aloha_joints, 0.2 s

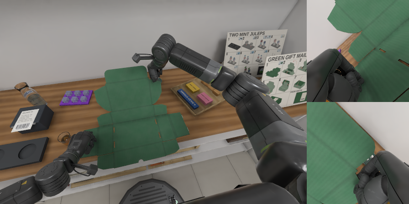R joints 75 28 -66 85 56 -86 43, 564 -122 951, -20 -2 -98, 97 11 -21, 0, tips 21 44 81, 17 48 125, 6 44 74, -10 40 66, -22 39 60. L joints 20 65 -65 131 -21 -51 83, 374 201 813, 38 -9 -92, -89 21 -40, 0, tips 21 -44 80, 17 -48 125, 6 -44 75, -10 -40 66, -22 -39 60. Torso joints 298. Base. Head -12 48. Camera 84 -16 1384, 63 -14 -77, -21 -98 1
[0.351, 1.142, -1.132, 2.291, -0.358, -0.882, 1.444, 0.00, 0.021, -0.044, 0.080, 0.017, -0.048, 0.125, 0.006, -0.044, 0.075, -0.010, -0.040, 0.066, -0.022, -0.039, 0.060, 1.304, 0.496, -1.146, 1.485, 0.972, -1.494, 0.753, 0.00, 0.021, 0.044, 0.081, 0.017, 0.048, 0.125, 0.006, 0.044, 0.074, -0.010, 0.040, 0.066, -0.022, 0.039, 0.060, 0.298, 0.000, 0.000, 0.000, -0.207, 0.839]

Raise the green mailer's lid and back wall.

[0.349, 1.130, -1.142, 2.270, -0.353, -0.881, 1.437, 0.00, 0.021, -0.044, 0.081, 0.017, -0.046, 0.124, 0.006, -0.044, 0.075, -0.010, -0.040, 0.066, -0.022, -0.038, 0.059, 1.315, 0.534, -1.125, 1.614, 1.023, -1.596, 0.803, 0.00, 0.021, 0.044, 0.081, 0.017, 0.047, 0.125, 0.006, 0.044, 0.075, -0.010, 0.040, 0.066, -0.022, 0.039, 0.060, 0.297, 0.000, 0.000, 0.000, -0.207, 0.839]
